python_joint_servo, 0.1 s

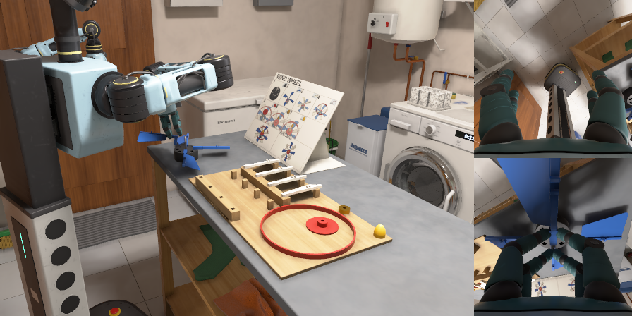R joints 98 12 -98 105 -93 92 -133, 398 3 96, 16 -16 -97, 70 71 0, 5, tips 18 -10 129, 19 11 131, -19 5 129, -19 -5 129. L joints 150 93 -125 119 -80 113 -26, 349 402 216, 0 0 -100, 57 -82 0, 112, tips 19 66 131, 19 -66 131, -19 -66 131, -19 66 131. Torso joints 688. Base. Camera -475 -1073 553, 69 62 -37, 67 -75 0
right.servo_j([1.711, 0.208, -1.709, 1.830, -1.626, 1.599, -2.319])
right.gripper.move(0.005)
right.move_thumb(0.018, -0.010, 0.129)
right.move_index(0.019, 0.011, 0.131)
right.move_middle(-0.019, 0.005, 0.129)
right.move_ring(-0.019, -0.005, 0.129)
left.servo_j([2.611, 1.621, -2.182, 2.077, -1.395, 1.965, -0.456])
left.gripper.move(0.112)
left.move_thumb(0.019, 0.066, 0.131)
left.move_index(0.019, -0.066, 0.131)
left.move_middle(-0.019, -0.066, 0.131)
left.move_ring(-0.019, 0.066, 0.131)
torso.move(0.688)
base.move(0.000, 0.000, 0.000)

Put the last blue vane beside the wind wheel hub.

right.servo_j([1.706, 0.234, -1.715, 1.865, -1.653, 1.573, -2.312])
right.gripper.move(0.000)
right.move_thumb(0.019, 0.015, 0.114)
right.move_index(0.019, -0.028, 0.101)
right.move_middle(-0.019, -0.027, 0.103)
right.move_ring(-0.019, 0.027, 0.103)
